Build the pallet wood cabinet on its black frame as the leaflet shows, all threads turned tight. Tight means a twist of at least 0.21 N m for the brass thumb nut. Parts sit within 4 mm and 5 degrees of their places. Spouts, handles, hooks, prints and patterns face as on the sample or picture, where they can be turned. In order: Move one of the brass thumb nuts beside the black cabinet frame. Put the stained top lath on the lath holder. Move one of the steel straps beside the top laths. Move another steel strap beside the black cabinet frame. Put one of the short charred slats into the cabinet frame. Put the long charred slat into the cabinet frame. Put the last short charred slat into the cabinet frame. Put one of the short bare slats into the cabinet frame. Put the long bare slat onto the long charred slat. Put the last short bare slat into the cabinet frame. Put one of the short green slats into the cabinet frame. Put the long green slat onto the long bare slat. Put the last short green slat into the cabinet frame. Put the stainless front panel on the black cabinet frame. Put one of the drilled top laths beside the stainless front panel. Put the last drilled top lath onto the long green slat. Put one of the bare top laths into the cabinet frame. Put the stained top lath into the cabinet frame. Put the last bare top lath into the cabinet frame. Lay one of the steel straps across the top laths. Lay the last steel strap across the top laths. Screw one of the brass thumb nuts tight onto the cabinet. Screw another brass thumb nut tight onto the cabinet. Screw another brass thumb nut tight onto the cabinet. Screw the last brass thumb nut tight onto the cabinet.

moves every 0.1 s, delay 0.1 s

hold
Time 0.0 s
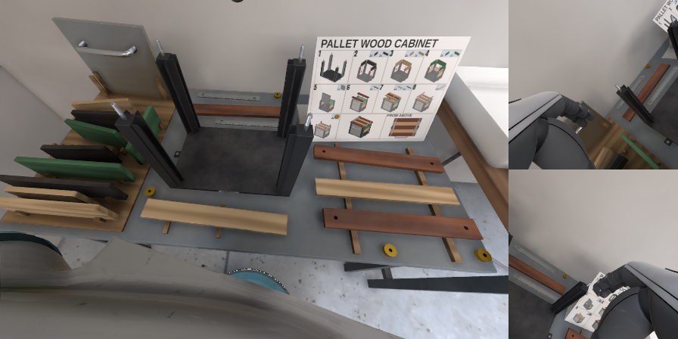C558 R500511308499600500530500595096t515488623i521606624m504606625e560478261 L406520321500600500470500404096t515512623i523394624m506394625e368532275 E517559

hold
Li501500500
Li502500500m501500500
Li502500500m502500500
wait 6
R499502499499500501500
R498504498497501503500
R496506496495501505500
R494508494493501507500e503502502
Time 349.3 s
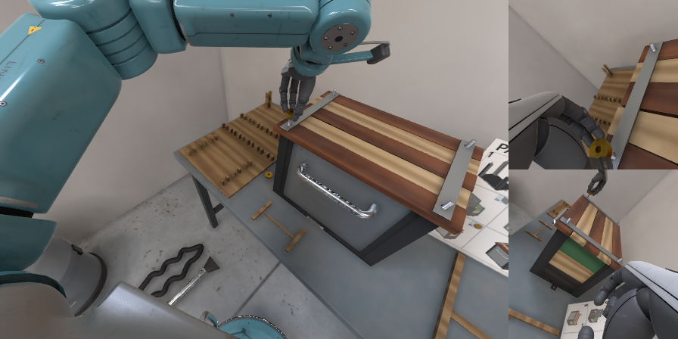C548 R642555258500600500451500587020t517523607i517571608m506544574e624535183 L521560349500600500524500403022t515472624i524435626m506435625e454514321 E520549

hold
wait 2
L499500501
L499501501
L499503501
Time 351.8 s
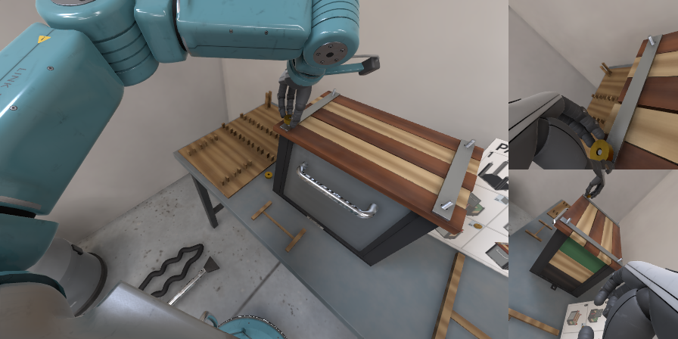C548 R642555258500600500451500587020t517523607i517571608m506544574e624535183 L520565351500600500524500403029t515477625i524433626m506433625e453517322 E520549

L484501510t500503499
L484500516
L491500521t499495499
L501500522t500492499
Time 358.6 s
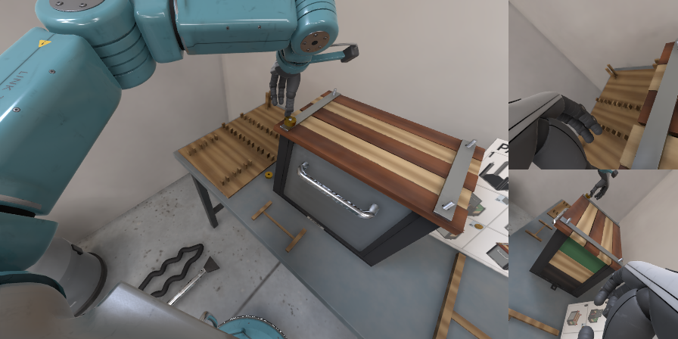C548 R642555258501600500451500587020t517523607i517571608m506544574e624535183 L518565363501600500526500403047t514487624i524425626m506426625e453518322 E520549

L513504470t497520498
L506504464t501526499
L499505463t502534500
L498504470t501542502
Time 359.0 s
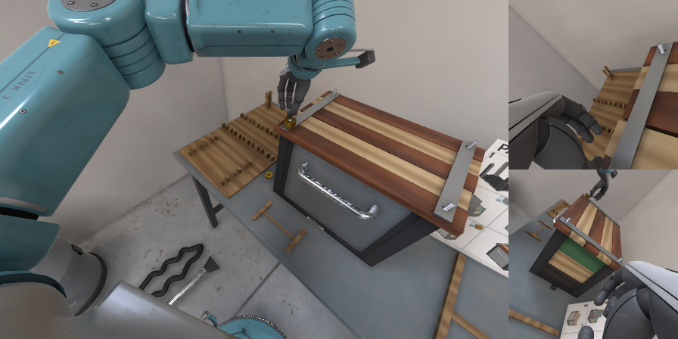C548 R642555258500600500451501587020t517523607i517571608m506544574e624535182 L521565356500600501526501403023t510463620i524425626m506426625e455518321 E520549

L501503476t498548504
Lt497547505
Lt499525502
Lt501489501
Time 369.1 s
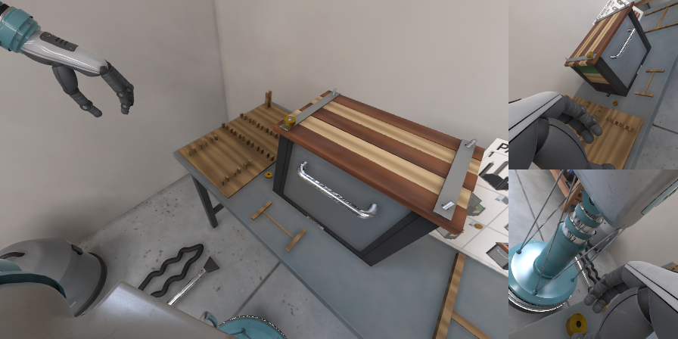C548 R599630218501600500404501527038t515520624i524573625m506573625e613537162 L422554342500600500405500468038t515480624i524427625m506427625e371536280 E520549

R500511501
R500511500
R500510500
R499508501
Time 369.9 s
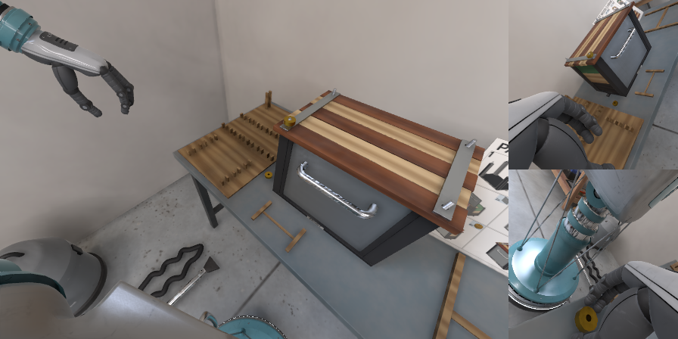C548 R599637218501600500404501527038t515520624i524573625m506573625e616538167 L422554342500600500405500468038t515480624i524427625m506427625e371536280 E520549

Rt500504500i500496500m500496500
hold
Rt500504500i500496500m500496500
Rt500503500i500496500m500496500
Rt500503500i500496500m500496500
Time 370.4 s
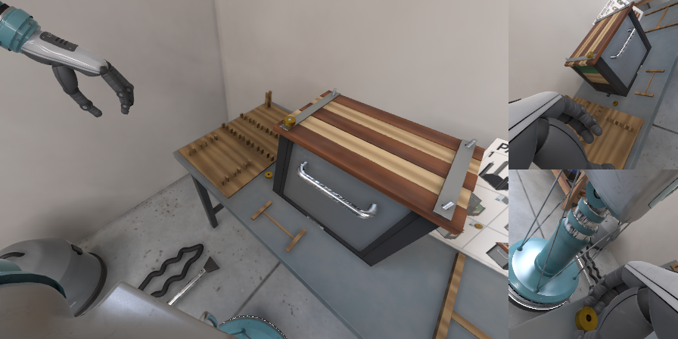C548 R599637218501600500404501527030t516524624i524569625m506570625e616538167 L422554342500600500405500468038t515480624i524427625m506427625e371536280 E520549

Rt499503500i500496500m500496500
Rt499503500i500495500m500496500
Rt500499500i500499500m501500500
R500501500t501505499i500499499m500499499
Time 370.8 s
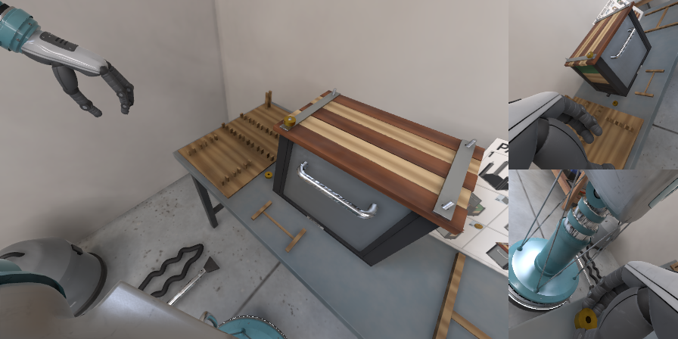C548 R599637218501600500404501527024t515526624i524565626m506566625e616538167 L422554342500600500405500468038t515480624i524427625m506427625e371536280 E520549

Rt501510498i499497499m500497499
Rt502514497i499495499m500495498
Rt501512497
R500496500t501512497i499493498m500493498
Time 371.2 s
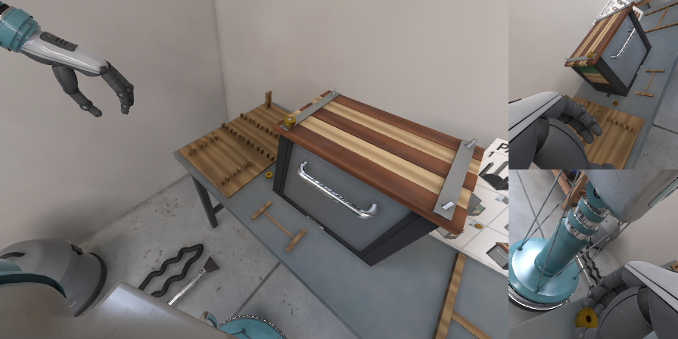C548 R599637218501600500404501527023t515528624i524565625m506565625e616538167 L422554342500600500405500468038t515480624i524427625m506427625e371536280 E520549

R500489500
R500482504500501500500
R501477512
R503471521500503501500
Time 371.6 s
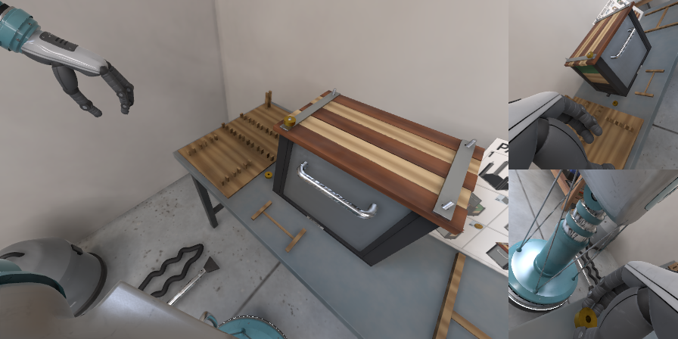C548 R599633219501600500404501527022t515528624i524565625m507565625e615537164 L422554342500600500405500468038t515480624i524427625m506427625e371536280 E520549

R505465530500504501500
R507462535500504500500
R507462538500504500500
R506463539500505500500
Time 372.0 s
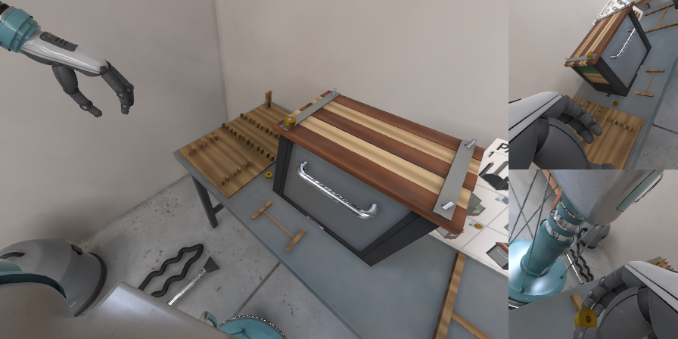C548 R601618231500600500405500532022t515528624i524565625m507565625e616537165 L422554342500600500405500468038t515480624i524427625m506427625e371536280 E520549

R506463539500505500500
R507463538500505500500
R507463538501505500500
R506464539501506500500
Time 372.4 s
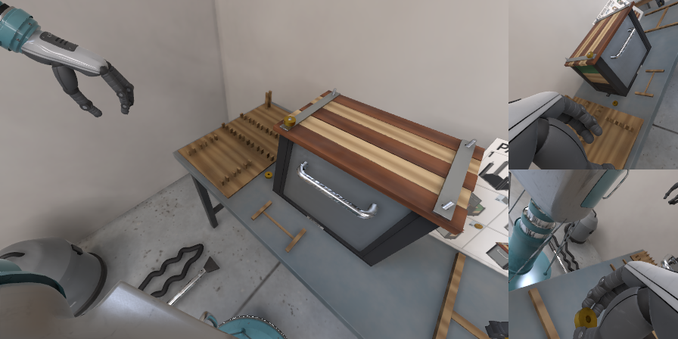C548 R604602247500600499408501539022t515528624i524565625m507565625e620538173 L422554342500600500405500468038t515480624i524427625m506427625e371536280 E520549

R505464539500506500500
R506464540500506500500
R506465541500506500500
R505466542501506500500
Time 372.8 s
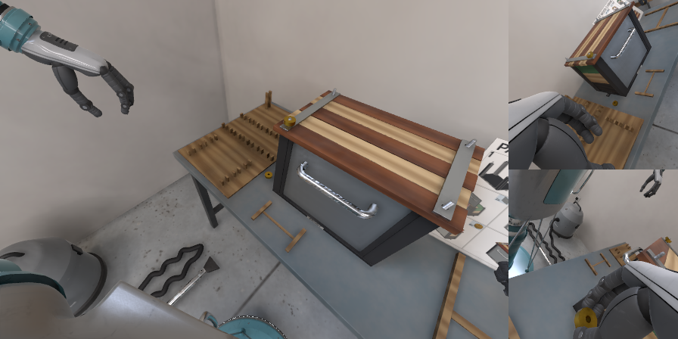C548 R607586264500600500411500546022t515528624i524565625m507565625e625538186 L422554342500600500405500468038t515480624i524427625m506427625e371536280 E520549

R505467542501507500500e506494538
R506467542500507500500e504489540
R506467542500506499500
R506468542500506499500
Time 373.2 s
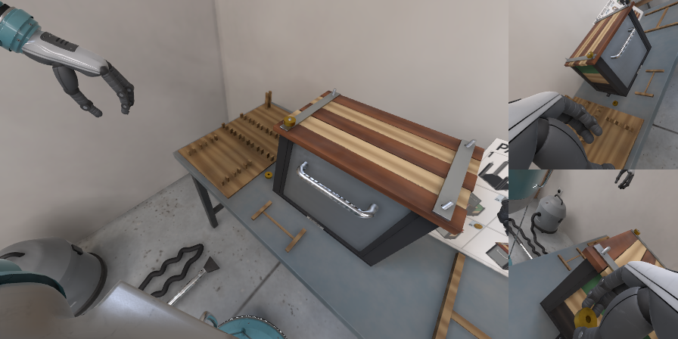C548 R609571282500600500416500555022t515528624i524565625m507565625e628536203 L422554342500600500405500468038t515480624i524427625m506427625e371536280 E520549

R506469543501506500500
R506470544501506500500
R506474546500506499500
R507480547500506499500
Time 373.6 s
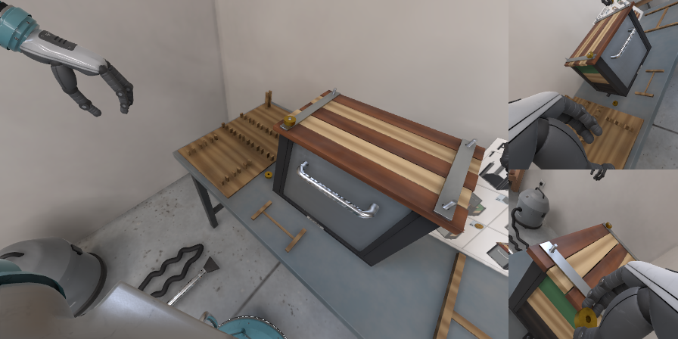C548 R612558301500600500422500562022t515528624i524565625m507565625e626530222 L422554342500600500405500468038t515480624i524427625m506427625e371536280 E520549

R507489545501506499500
R506499540501506499500e482491535
R506510535501505499500
R505516526501504499500
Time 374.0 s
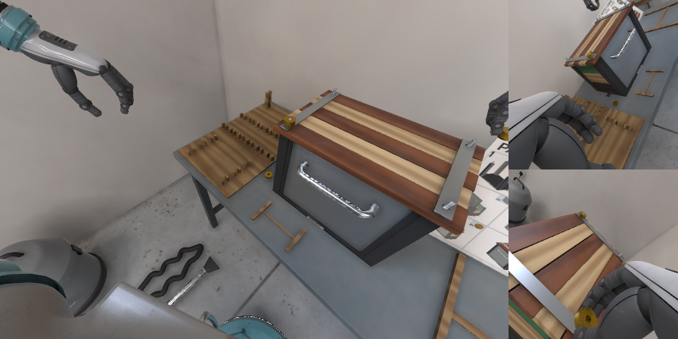C548 R615552320500600499427500569022t515528624i524565625m507565625e619526241 L422554342500600500405500468038t515480624i524427625m506427625e371536280 E520549

R503520514t502512497m499494498
R502515506 L500500500
R501508501
hold
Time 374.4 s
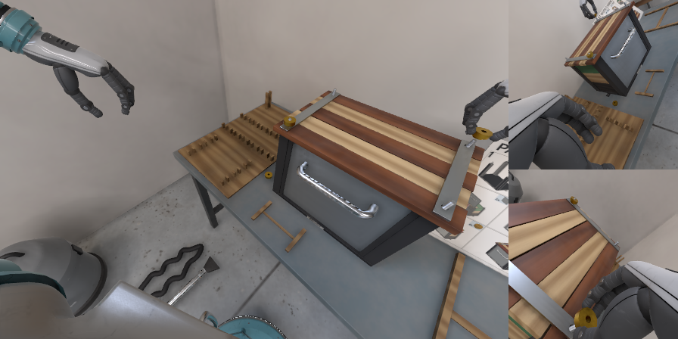C548 R617560328501600500430501571022t516528624i524565625m506564625e616528248 L422554342500600500405500468038t515480624i524427625m506427625e371537280 E520549

hold
R500500500
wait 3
R501500500
R502501499
R501503499
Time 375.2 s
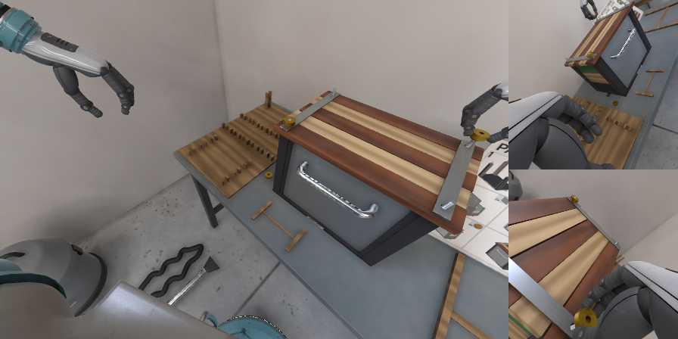C548 R617560328501600500430500571022t516528624i524565625m506564625e616529247 L422554342500600500405500468038t515480624i524427625m506427625e371537280 E520549

R500505500
R500505500
R500503500
hold
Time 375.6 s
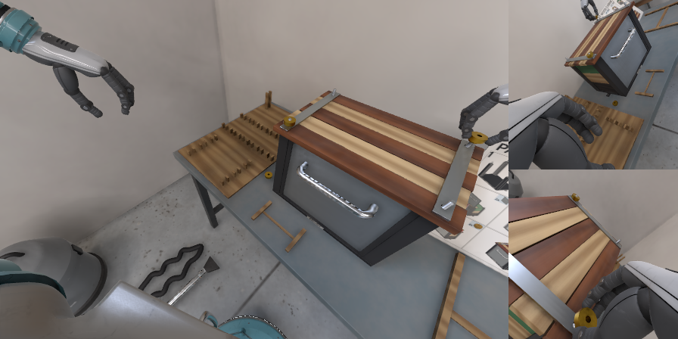C548 R617562328501600500430500571022t516528624i524565625m506564625e617530247 L422554342500600500405500468038t515480624i524427625m506427625e371537280 E520549

hold
R500502500
R500504500
R500505500
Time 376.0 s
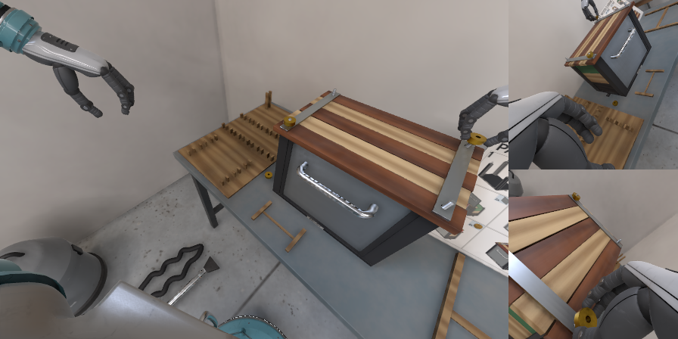C548 R617563328501600500430500571022t516528624i524565625m506564625e617530247 L422554342500600500405500468038t515480624i524427625m506427625e371537280 E520549

R500504500t500512497m500495498
R500502500
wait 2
Rt500506498i500497499m500497499
R499500501t501500500i500499500m500499500
R498500502t500499500i500501500m500501500
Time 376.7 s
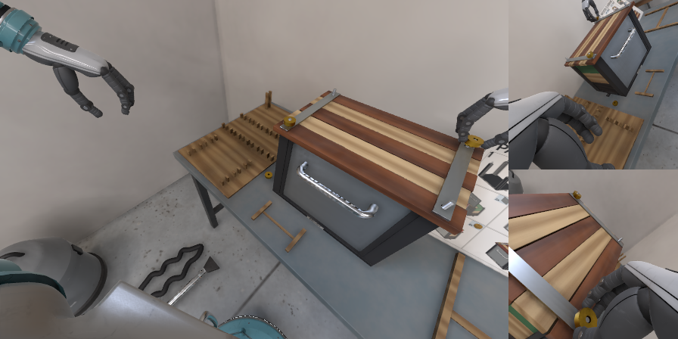C548 R617564328501600500430500571022t516527624i524565625m506564625e617531247 L422554342500600500405500468038t515480624i524427625m506427625e371537280 E520549

R497501503t500499500i500502500m500502500
R495502504t500499500i500503500m500503500
R493503505t500499500i500503500m500503500
R487502502500500501500t500496499i500507500m500508500
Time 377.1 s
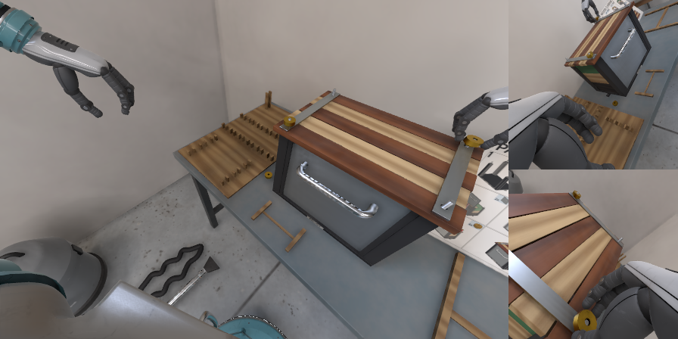C548 R616565329501600500430501571030t515522625i524567625m506566625e616531248 L422554342500600500405500468038t515480624i524427625m506427625e371537280 E520549

R481501500
R479501505
R482500513t501506500i500502500
R490500520500500500500t500509500
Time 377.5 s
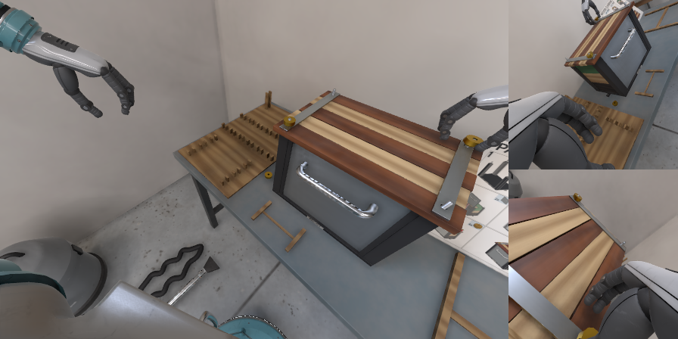C548 R610565330500600500430500571047t516512624i524573625m506574625e617532247 L422554342500600500405500468038t515480624i524427625m506427625e371537280 E520549

R500501522t497509500
R512501516t494506499
R519501507t494503499
R520500495t496500500
